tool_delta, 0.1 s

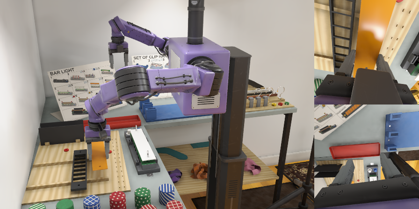R -204 409 1656, 0 100 1, 94 0 34, 66. L -237 642 1118, -3 100 -1, 98 3 22, 55. Base. Camera 1540, 0 36 93, 100 1 0

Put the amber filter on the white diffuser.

R500501500 L510560479499500499490 B500500500
